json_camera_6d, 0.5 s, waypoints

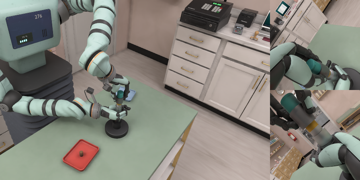R -26 72 830, 83 -27 49, 55 56 -62, 0, tips 17 50 94, 18 33 58, 4 32 56. L -56 28 758, -10 79 61, -78 31 -54, 20, tips 12 -20 105, 20 -54 106, 6 -53 105. Base. Camera 664, 10 -79 -61
{"right": {"position": [-0.026, 0.072, 0.830], "rotation": [0.103, -0.785, -0.611, 0.547, 0.558, -0.624], "gripper": 0.000, "thumb": [0.017, 0.050, 0.094], "index": [0.018, 0.033, 0.058], "middle": [0.004, 0.032, 0.056]}, "left": {"position": [-0.056, 0.028, 0.758], "rotation": [0.612, 0.529, -0.588, -0.784, 0.311, -0.537], "gripper": 0.020, "thumb": [0.012, -0.020, 0.105], "index": [0.020, -0.054, 0.106], "middle": [0.006, -0.053, 0.105]}, "base": [0.000, 0.000, 0.000]}

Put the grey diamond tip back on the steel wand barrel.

{"right": {"position": [-0.027, 0.073, 0.829], "rotation": [0.104, -0.789, -0.606, 0.551, 0.553, -0.625], "gripper": 0.000, "thumb": [0.021, 0.061, 0.086], "index": [0.017, 0.034, 0.054], "middle": [0.004, 0.036, 0.050]}, "left": {"position": [-0.057, 0.034, 0.762], "rotation": [0.611, 0.530, -0.588, -0.785, 0.311, -0.536], "gripper": 0.005, "thumb": [0.016, -0.040, 0.099], "index": [0.018, -0.042, 0.102], "middle": [0.005, -0.046, 0.102]}, "base": [0.000, 0.000, 0.000]}
